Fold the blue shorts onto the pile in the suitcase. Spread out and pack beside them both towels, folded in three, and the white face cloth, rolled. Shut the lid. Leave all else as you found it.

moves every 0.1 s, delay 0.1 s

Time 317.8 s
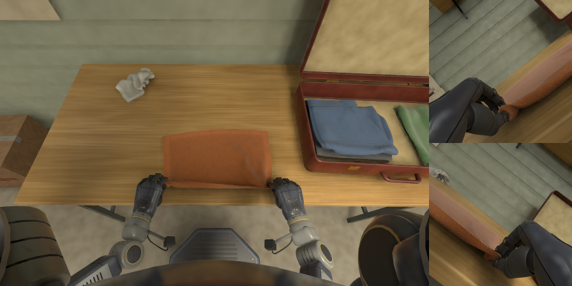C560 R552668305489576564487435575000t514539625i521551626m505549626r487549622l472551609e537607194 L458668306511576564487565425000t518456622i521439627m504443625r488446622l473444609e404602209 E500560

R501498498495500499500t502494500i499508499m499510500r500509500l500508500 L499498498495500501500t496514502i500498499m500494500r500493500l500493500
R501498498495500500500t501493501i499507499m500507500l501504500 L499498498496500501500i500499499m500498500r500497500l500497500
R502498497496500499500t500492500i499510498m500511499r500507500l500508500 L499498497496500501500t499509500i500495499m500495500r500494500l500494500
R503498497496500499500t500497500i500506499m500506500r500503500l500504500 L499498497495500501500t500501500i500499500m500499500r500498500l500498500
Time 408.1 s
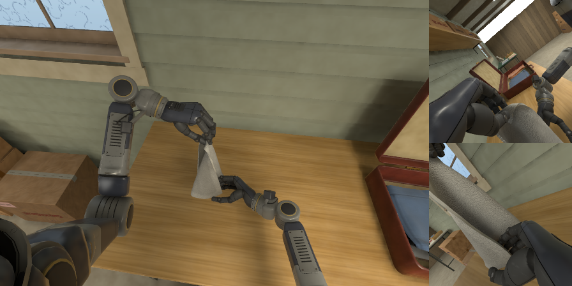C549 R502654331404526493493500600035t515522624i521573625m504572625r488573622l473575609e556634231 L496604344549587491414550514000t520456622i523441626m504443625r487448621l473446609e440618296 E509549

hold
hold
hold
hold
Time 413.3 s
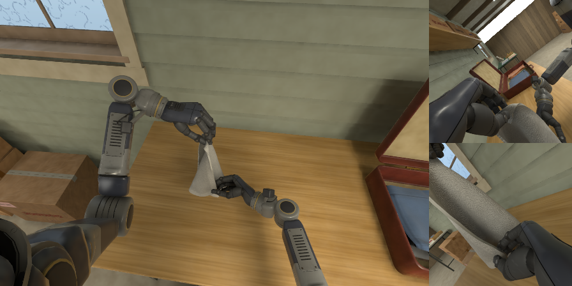C549 R501654332404526493493500600000t516544622i520559625m504558625r488554622l472556609e556634232 L496604344549587491414550514000t520456622i523441626m504443625r487448621l473446609e440618296 E509549

Rr500499500
Ri500484494
hold
hold
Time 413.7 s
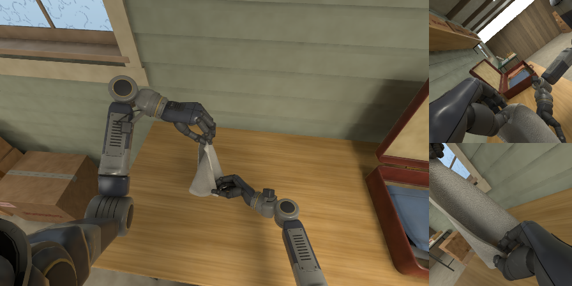C549 R501654332404526493493500600000t516544622i520559625m504558625r488553622l472555609e556634232 L496604344549587491414550514000t520456622i523441626m504443625r487448621l473446609e440618296 E509549

hold
hold
hold
hold
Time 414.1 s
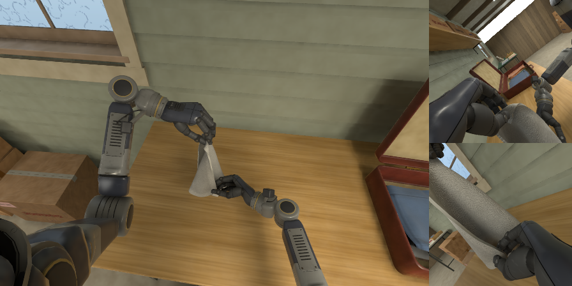C549 R501654332404526493493500600000t516543622i520559625m504558625r488553622l472555609e556634232 L496604344549587491414550514000t520456622i523441626m504443625r487448621l473446609e440618296 E509549

hold
hold
hold
hold
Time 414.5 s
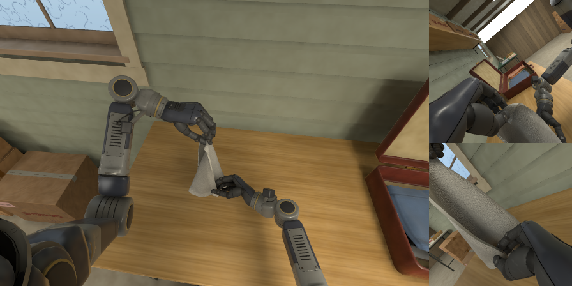C549 R501654332404526493493500600000t516543622i520559625m504558625r488553622l472555609e556634232 L496604344549587491414550514000t520456622i523441626m504443625r487448621l473446609e440618296 E509549

hold
hold
hold
hold
hold
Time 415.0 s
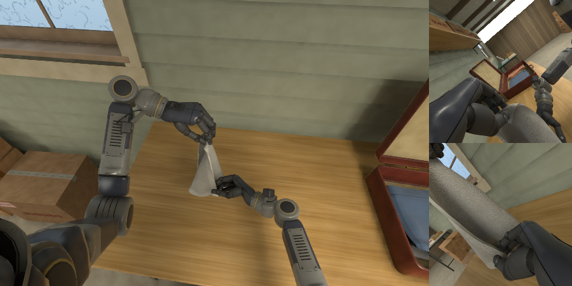C549 R501654332404526493493500600000t516543622i520559625m504558625r488553622l472555609e556634232 L496604344549587491414550514000t520456622i523441626m504443625r487448621l473446609e440618296 E509549

hold
hold
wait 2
R503498499501500498500 L500499499500498500500
R505497499502500496500 L499499498500497501500
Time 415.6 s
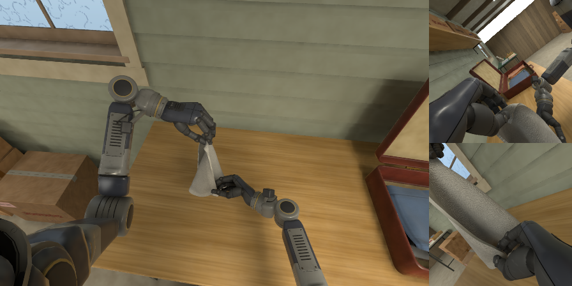C549 R501654332404527493493500600000t516543622i520559625m504558625r488553622l472555609e556634232 L496604344549587491414550513000t520456622i523441626m504443625r487448621l473446609e440618296 E509549

R506496498502501495500 L498500498500496501500
R507496498503501494500 L499500499500495501500
R508495499503500494500 L499500499500494501500
R508494499503500493500 L498500499500493500500
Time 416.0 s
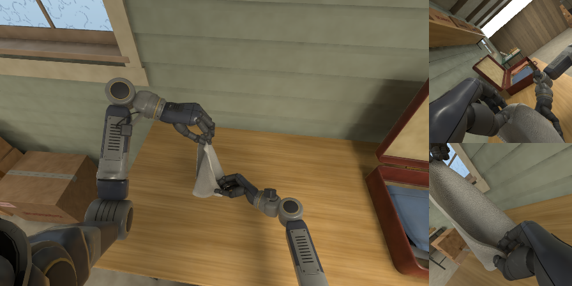C549 R504653332406535495493496600000t516544622i520559625m504558625r488553622l472555609e556634231 L495604344548587494413549507000t520456622i523441626m504443625r487448621l473446609e439619294 E509549

R509494500504500492500 L498500500500493500500
R511494500504500492500 L498500500500493501500m500508497
R512493501504501492500 L498501500499492501500
R512492501504501491500 L497502501499491501500t499477489
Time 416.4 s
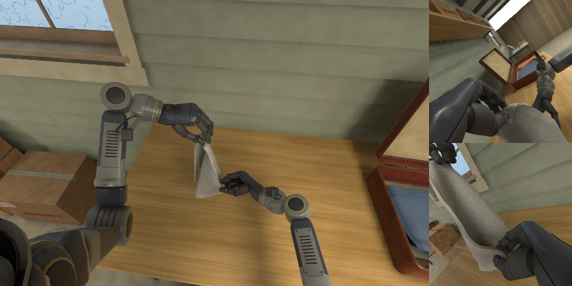C549 R509651332411546498493492599000t516544622i520559625m504558625r488553622l472555609e555634230 L494604345548588499412548497000t520456622i523441626m504443625r487448621l473446609e439621291 E509549

R513491502504500490500 L497502502500491502500
R514491503505500490500 L497502502500491502500
R514490504505500490500 L497503503500491501500r500501500l500501500
R515489505505501489500 L497503504500490501500i497519492
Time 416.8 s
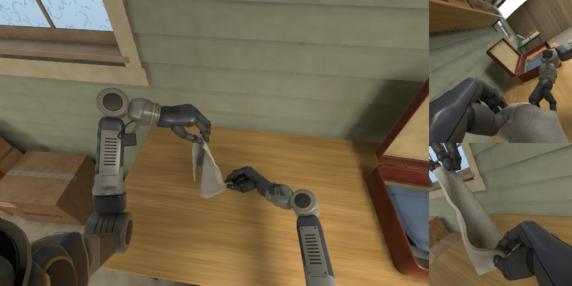C549 R515648334419559502492486599000t516544622i520559625m504558625r488553622l472555609e555634231 L492605346546589505412546485000t519456623i523441626m504443625r487448621l473446609e440623288 E509549

R516488506505501489500 L497504505500490501500
R515488506505501489500 L497505506500490501500
R515487508505500489500m501492497 L497506506500489501500
R515486509506500489500 L497507507499489502500
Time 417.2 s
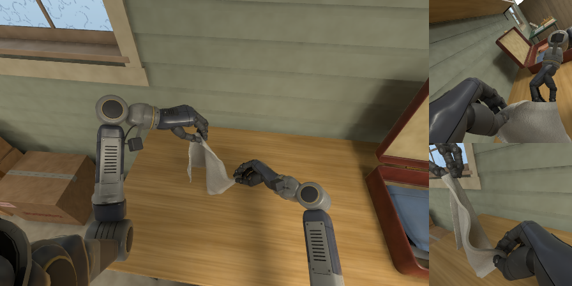C549 R522643337430571508491481598000t516544622i520559625m504558625r488553622l472555609e556634233 L491608350543589511415545471000t518456623i522440626m504443625r487449622l473447609e440625285 E509549

R516486510506501488500 L498507508500490502500
R515486511505501488500t502522490l500499500 L500507508500490501500
R513485512505500489500 L500507508500490501500
R512485512505500489500 L500507509500489502500
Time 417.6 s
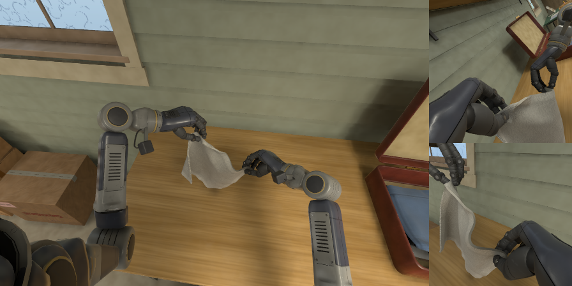C549 R529637343444581514488475596000t516544622i520559625m504559626r488553622l472555609e559634239 L490611354539590517420543458000t518456623i522440626m504442625r487449622l473447609e441627281 E509549

R512486512505501489500t502522489i500483494m500491496r500499500 L501507510500489502500
R512486513505501489500 L502508510500490501500
R511486514505501490500i499482493e511497517 L503507511500491501500
R510487514505501490500r500499500l500499500 L503507511500491501500
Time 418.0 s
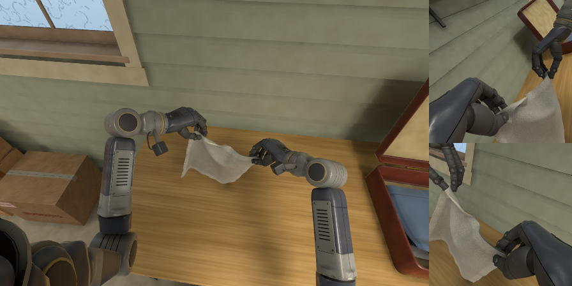C549 R535631349458588521484470594000t517544622i522559626m504558626r488552622l472554609e562633246 L490615359534591522427541445000t518456623i522440626m504442625r487449622l473447609e443628278 E509549

R509488514505501490500m501491496 L503506511500491501500
R508489514505500491500 L504506511500491501500
R507489514504500491500 L504505511500491501500
R507490514504501491500 L504505511500492501500
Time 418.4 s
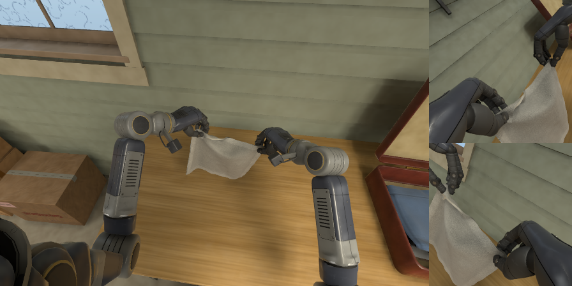C549 R540627356471592528480466592000t516544622i520559626m504558626r488552622l472553609e566631253 L492618365529592526434539436000t517456623i522441626m504442626r487449622l473447609e444629278 E509549

R506491513504501492500 L504504511500493501500m501509496
R505492512504500493500 L504503510500493501500
R505493511503500494500 L504503509500494501500
R505493510503500494500 L503502508500494501500
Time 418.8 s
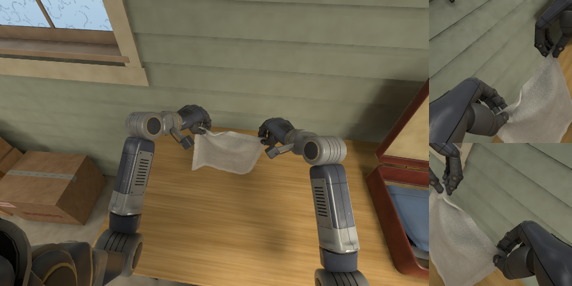C549 R543623362482593533476464590000t516544622i520559626m504558626r488551622l472553609e568629258 L493620370525593529441538429000t517457623i522441626m504442626r487449622l473447609e446628279 E509549

R504494508503500495500 L503502508500495500500
R503495507503501496500 L503501507501496500500
R502497504501501497500
L501500499500499500500
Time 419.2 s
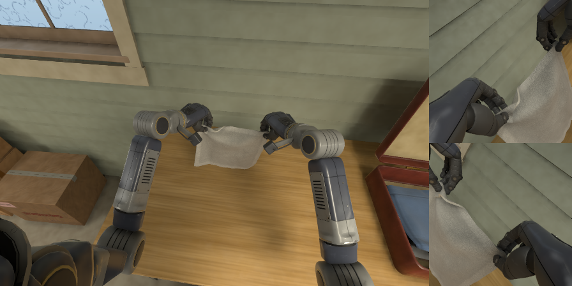C549 R545621367489593536474462589000t516544622i520559626m504558626r488551622l472553609e569627262 L495621373522593531445538425000t517457623i522441626m504442626r487449622l473447609e447628280 E509549

L500500499
hold
L499499499
R500499499
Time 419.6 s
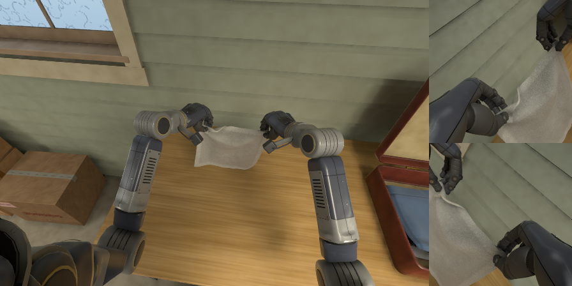C549 R545621367490593536474463589000t516544622i520559626m504558626r488551622l472553609e569627263 L495621374522593530446538425000t517457623i522441626m504442626r487449622l473447609e447628280 E509549

hold
hold
hold
hold
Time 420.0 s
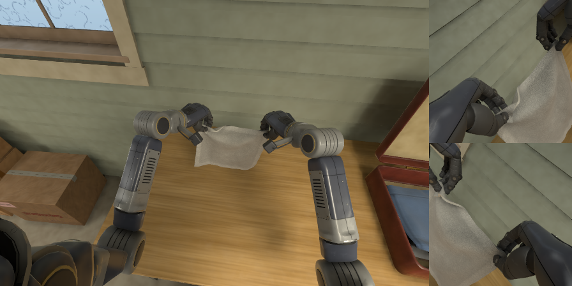C549 R545621367490593536474463589000t516544622i520559626m504558626r488551622l472553609e569627263 L495621374522593530446538425000t517457623i522441626m504442626r487449622l473447609e447628280 E509549

hold
hold
hold
hold
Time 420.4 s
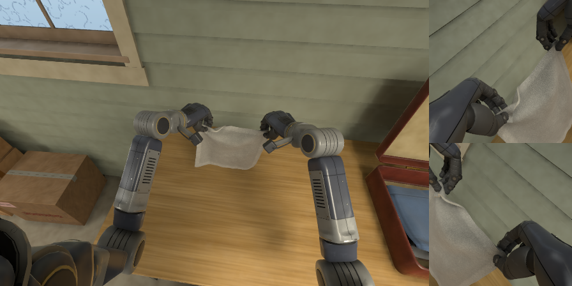C549 R545621367490593536474463589000t516544622i520559626m504558626r488551622l472553609e569627263 L495621374522593530446538425000t517457623i522441626m504442626r487449622l473447609e447628280 E509549

hold
hold
hold
hold
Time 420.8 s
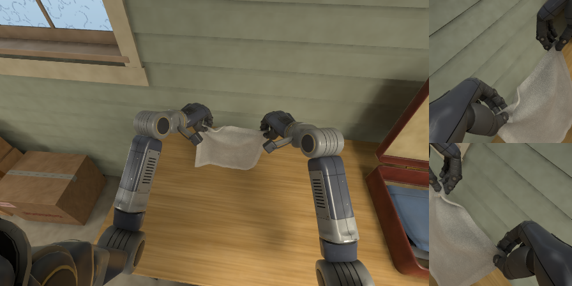C549 R545621367490593536474463589000t516544622i520559626m504558626r488551622l472553609e569627263 L495621374522593530446538425000t517457623i522441626m504442626r487449622l473447609e447628280 E509549

hold
hold
hold
R500504498 L500504498500499500500
R500509498501499500500 L499509498
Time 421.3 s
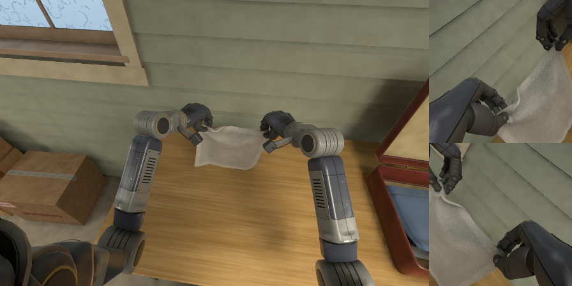C549 R545621367490593536474463589000t516544622i520559626m504558626r488551622l472553609e569627263 L494621374522593530446538425000t517457623i522441626m504442626r487449622l473447609e447628280 E509549

R501511497 L499511497500499500500
R500511496 L499511497500498500500
R500512495 L499512495500498500500
R500513495500499500500 L499513494500498500500
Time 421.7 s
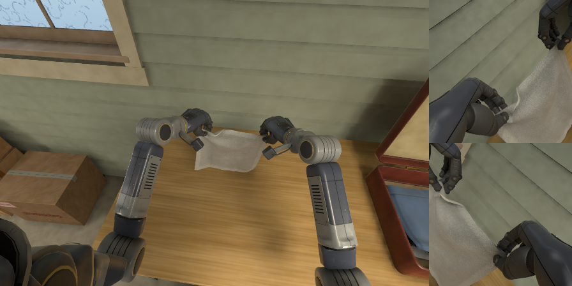C549 R545626366490593536473462589000t516544622i520559626m504558626r488551622l472553609e568628259 L494626373521593531448537423000t517457623i522441626m504442626r487449622l473447609e447629277 E509549

R500513494 L498513494500498500500
R500513492 L498513493500498500500
R500513489 L497513490
R500513487 L497513487
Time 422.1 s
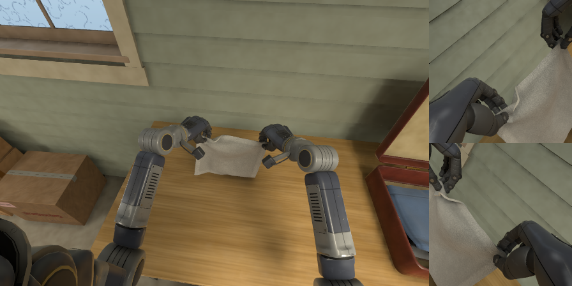C549 R545632363489593536473462588000t516544622i520559626m504558626r488551622l472553609e567630255 L493632370521593531450537422000t517457623i522441626m504442626r487449622l473447609e448631271 E509549

R499512484 L497512484
R498513482 L497512483
R498513482 L497513482
R498514482 L497514482501500500500
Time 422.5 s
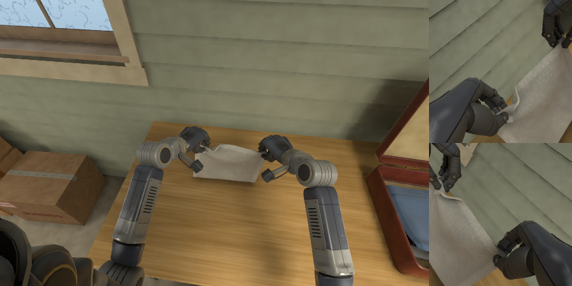C549 R545638357489593536473462588000t516544622i520559626m504558626r488551622l472553609e563633246 L492638364521593531450537422000t517457623i522441626m504442626r487449622l473447609e448633263 E509549

R498514482501500500500 L497514482
R498514481 L497514481
R498514480501500500500 L497514480501500500500
R498515480 L497515480501500499500
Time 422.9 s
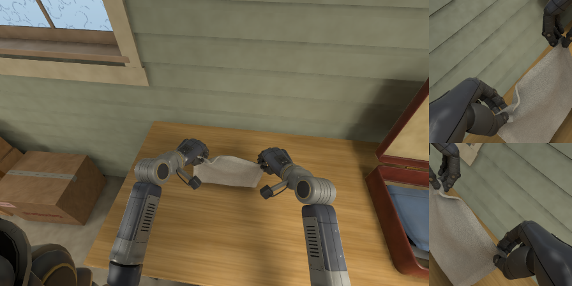C549 R544644349489592537473461588000t516544622i520559626m504558626r488551622l472553609e558634236 L491644356521592532450538423000t517457623i522441626m504442626r487449622l473447609e450634251 E509549

R498515479501500501500 L497515479
R497515479 L497515479501500500500
R497515479501500500500 L497516480501500500500
R497515480501500500500 L497516480501500499500
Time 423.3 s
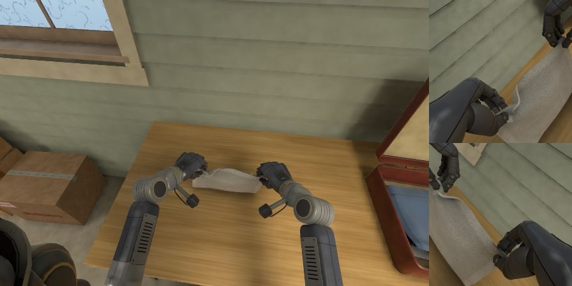C549 R542651340488591539473460587000t516544622i520559626m504558626r488551622l472553609e552633225 L490651347521592534450540423000t517457623i522441626m504442626r487449622l473447609e452633239 E509549

R498516480501500500500 L497516479
R498516480501500500500 L497516479501500500500
R497516479501500500500 L497516480501500500500
R498517480501500500500 L497516480501499499500
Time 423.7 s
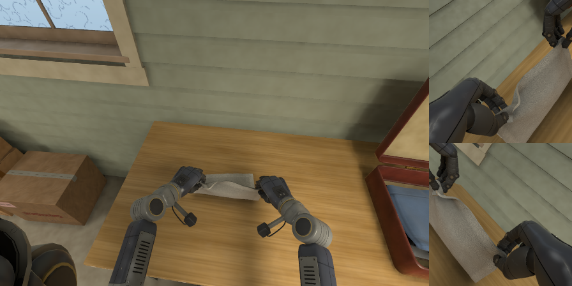C549 R541658332488591540473458587000t516544622i520559626m504558626r488551622l472553609e546631215 L489658339522591535450541424000t517457623i522441626m504442626r487449622l473447609e454630228 E509549

R498517480501500501500e488491482 L497516481501500499500e505491479
R497516481 L498516481
R498515482501500500500 L498516481501500499500
R497516482501499500500 L498516482
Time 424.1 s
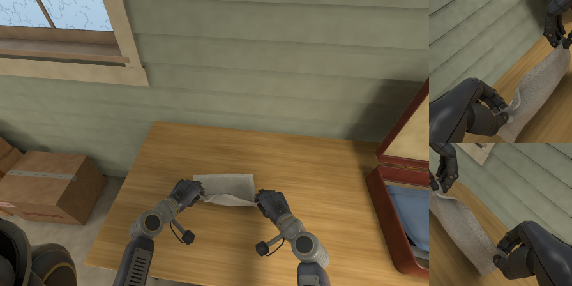C549 R540667323488590542473456586000t516544622i520559626m504558626r488551622l472553609e540626205 L487667330524590536451543424000t517456623i522441626m504442626r487449622l473447609e455626217 E509549

R498516482501500500500 L497515483501500500500
R498515483501500500500 L498515483501500500500
R498515484501500501500 L498515484501500499500
R498515485 L498515485501500499500
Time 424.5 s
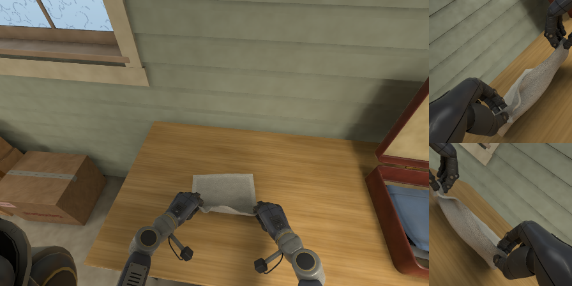C549 R539673317487589543473455585000t516544622i520559626m504558626r488551622l472553609e540624200 L487673324524590537451545425000t517456623i522441626m504442626r487449622l473447609e453623212 E509549

R498515485501500500500 L497514486
R499513486502500500500 L498514486501500500500
R499512486 L498512487
R498511487 L498511486501500499500
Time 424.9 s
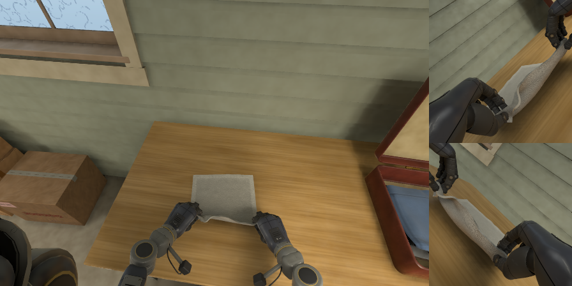C549 R539679310487588545474453584000t516544622i520559626m504558626r488551622l472553609e541621195 L485679317525589539452546426000t517456623i522441626m504442626r487449622l473447609e451620208 E509549

R498510488 L498510487
R498509488 L499509488
R499508489 L499507489
R499507490 L499507490
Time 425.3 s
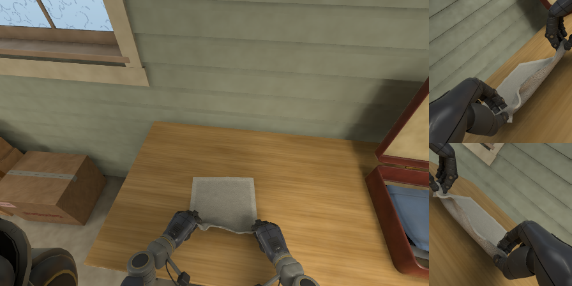C549 R538684305486588545474453584000t516544622i520559626m504558626r488551622l472553609e540619193 L485683312526588540452547426000t517456623i522441626m504442626r487449622l473447609e452618205 E509549

R499506491 L498507491
R499505492 L499505492
R499503495 L499503495
L500501498
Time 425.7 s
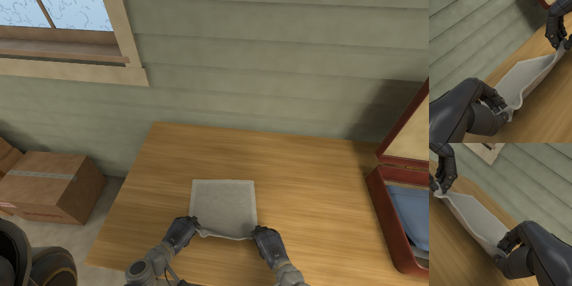C549 R537686302487588545474453584000t516544622i520559626m504558626r488551622l472553609e538618192 L484685309526588539452547426000t517456623i522441626m504442626r487449622l473447609e454617204 E509549

hold
hold
hold
hold
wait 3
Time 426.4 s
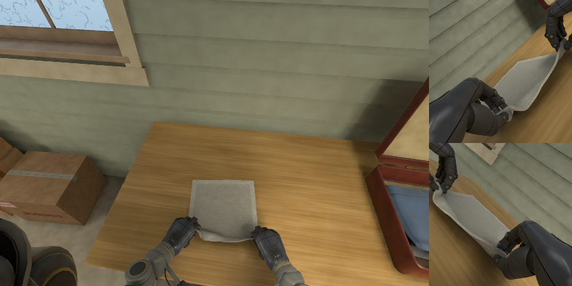C549 R537686302487588545474453584000t516544622i520559626m504558626r488551622l472553609e538618192 L484686309526588539452547426000t517456623i522441626m504442626r487449622l473447609e454617204 E509549

R500500499
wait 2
E494508
E482527
E470545
E469546
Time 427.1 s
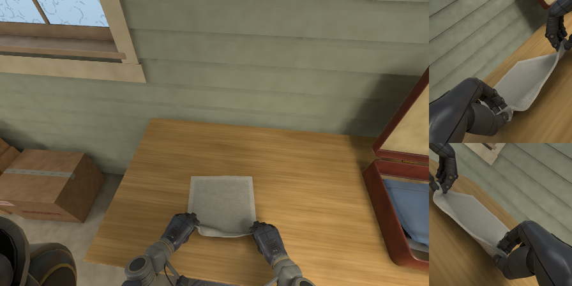C551 R536685303485588544472453584000t516544622i520559626m504558626r488551622l472553609e539617193 L482685309525588540454547425000t517456623i522441626m504442626r487449622l473447609e455616203 E507551

hold
hold
hold
hold
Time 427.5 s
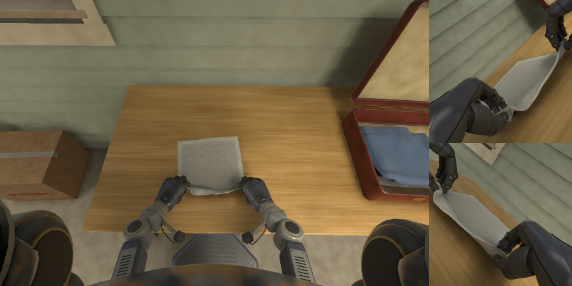C560 R528683309481588543463453580000t516544622i520559626m504558626r488551622l472553609e543614200 L475682309520588542462547420000t517456623i522441626m504442626r487449622l473447609e458614201 E501560

hold
hold
hold
hold
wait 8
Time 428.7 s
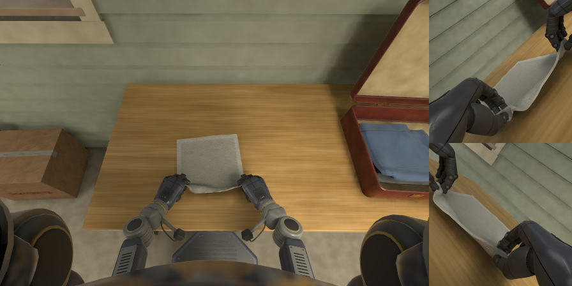C560 R528683309481588543463453580000t516544622i520559626m504558626r488551622l472553609e543614200 L474682309520588542462547420000t517456623i522441626m504442626r487449622l473447609e458614201 E501560

L499500500499500501500
R501499499499500500500t501515493i501486495m500494497r500502500l500502500 L499499499t500484493i498515495m500506497r500498500l499498500
R501499499499500499500t500501499i501494498m500498498r500506500l500506500 L499499499499500500500t499498499i499506498m500502499r500494500l500495500
R501499498499500499500t498490502i501501499m500503499r500507500l500508500 L499499498499500500500t498509501i500500499m500498499r501493500l500492500
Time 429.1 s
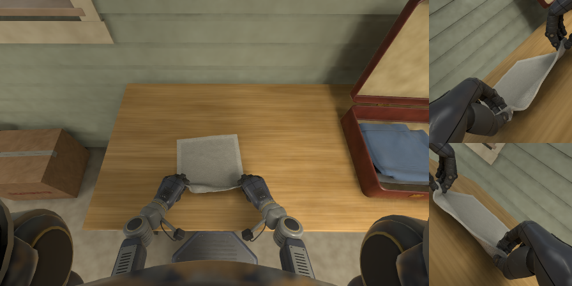C560 R528682309481589542463454581000t517544622i521559626m504558626r488553622l472555609e543614200 L474682309520589541462546420001t517457623i521440626m504442626r487447622l473446609e457613201 E501560

R501499498498500499500t498487502i500503499m500506500r500508500l500507500 L499499498499500501500t498512502i500497499m500496500r501492500l500495500
R501499498t498487502i500504500r500506500l501505500 L499499497498500501500i500498499m500498499r500495500l500495500
R502498498498500499500i500505501m500504501r500506500l501506500 L499498497498500501500t499509501i500495500m500496500r500494500l500493500
R502498497497500499500t500496500i500504500m500504500r500505500l500506500 L498498497497500501500t500504500i500497500
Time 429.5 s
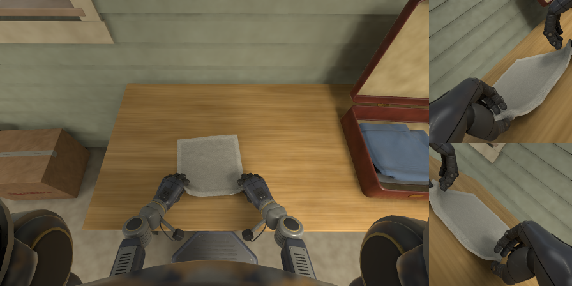C560 R528682308482590540462456582017t515531624i521562625m504563625r488562622l473563609e544614199 L473682308519590539461543419015t515468625i521438625m504439625r488439622l473438609e456613200 E501560

R503499496497500499500i500503500m500503500r500504500 L497498497497500502500t500503500i500496500m500496500r500496500l500495500
R503499496497500498500t500497500i500503500m500503500r500503500l500503500 L497498496497500502500t500502500i500497500m500497500r500497500l500497500
R503498496497500498500m500502500r500503500l500502500 L497498495497500501500t500502500i500497500m500497500r500497500l500497500
R503498495497500499500t500496500i500503500m500503500r500503500l500503500 L496498495497500501500t500503500i500497500m500497500r500497500l499497500
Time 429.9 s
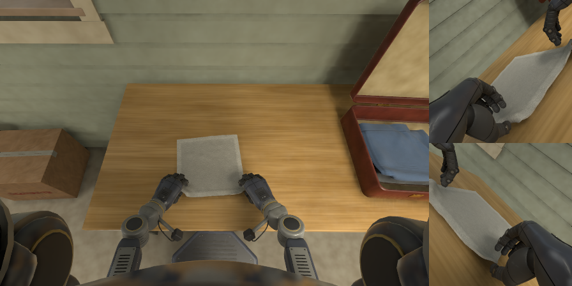C560 R530681306484592536461461584024t515527624i521566625m504567625r488567622l472569609e545613198 L472681306516592535460539417024t515473625i521434625m504434625r488434622l473432609e455612199 E501560

R504497495497500499500 L496498495497500501500m500497500r500497500l499497500
R504497496497500499500t500497500i500503500m500503500r500503500l500503500 L496497495497500502500t501503500i500497500m500497500r500497500l500497500
R505496497496501498500 L495496495496499502500
R505494497495502498500t500498500i500503500m500503500r500503500l500503500 L494495495494498502500t500503500i500497500m500497500r500497500l500497500
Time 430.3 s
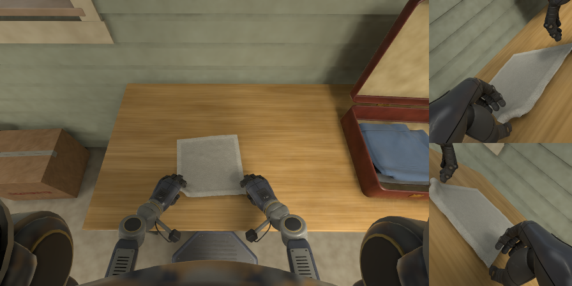C560 R532680304487594530461467586032t515523624i521570625m504570625r488571622l472573609e544612197 L470680303514594530460533415031t515476625i521430625m504430625r488430622l473428609e455610197 E501560

R505492497494502498500 L493492496494498502500
R507492497494502497500t501497500i500503500m500502500r500502500l500503500 L492491496495498503500t500503500i500497500m500497500r500497500l500497500
R507491498494502497500 L492490496495498503500
R505489499494502498500t500497500i500502500m500502500r500502500l500502500 L494489497494497502500t500503500i500498500m500498500r500498500l500498500
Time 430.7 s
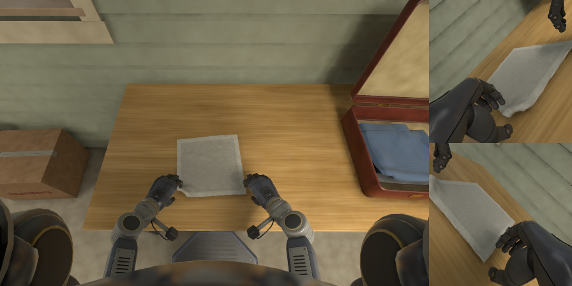C560 R535677303491597522463476590037t515521624i521573625m504573625r488573622l472576609e538611197 L466676301509597522462524411037t515479625i521427625m504427625r488426622l473424609e460609196 E501560

R503488501495503498500 L496489500494497502500
R503488503495503498500t500498500i500502500m500502500r500502500l500502500 L497488502495497502500t500502500i500498500m500498500r500498500l500498500
R503487506495503498500 L498486504495497502500i500499500
R502485509495503498500t500498500i500502500m500502500r500502500l500502500e496507510 L498485505495497502500t500502500i500498500m500498500r500498500l500498500
